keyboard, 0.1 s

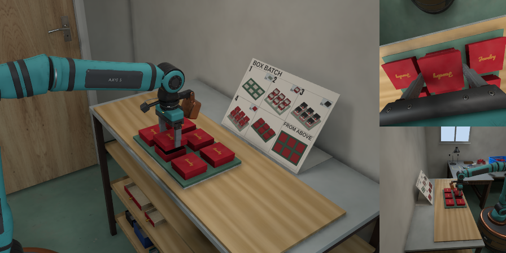R -70 683 1100, -1 100 0, -56 0 83, 88. Camera 780, 0 50 86, 100 0 0

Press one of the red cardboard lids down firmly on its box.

> f7 x1
